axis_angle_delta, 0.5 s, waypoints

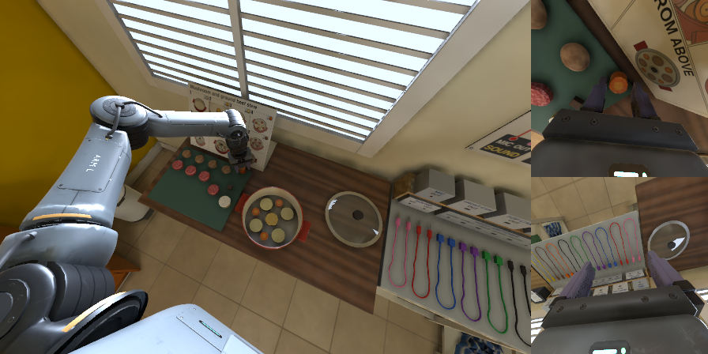R 413 -490 1196, 0 0 -100, 0 100 0, 94. L 519 319 824, 0 0 -100, 73 -68 0, 44. Base. Head 29 64. Camera 214 30 1557, 38 21 -90, 48 -88 0

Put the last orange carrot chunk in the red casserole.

right position: 0.0 0.0 0.0
left position: 0.0 0.1 -1.1; rotation: 0.01 -1.00 0.05 0.1; gripper: 2.6
base: 0.0 0.0 0.0
